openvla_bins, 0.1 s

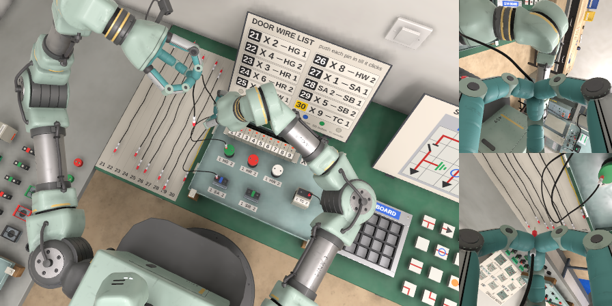R -36 -98 993, -46 1 89, 5 100 1, 0, tips 0 -9 132, 6 3 132, -6 5 132. L -62 -142 725, 78 47 41, 62 -53 -57, 0, tips 0 5 133, 6 -5 134, -9 -5 130. Base. Camera 1196, 0 -27 -96

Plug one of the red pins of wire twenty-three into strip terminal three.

143 128 137 122 140 125 3 128 128 128 128 128 128 128 128 128 132 126 145 128 128 128 1 128 128 128 128 128 128 128 128 128 128 128 128
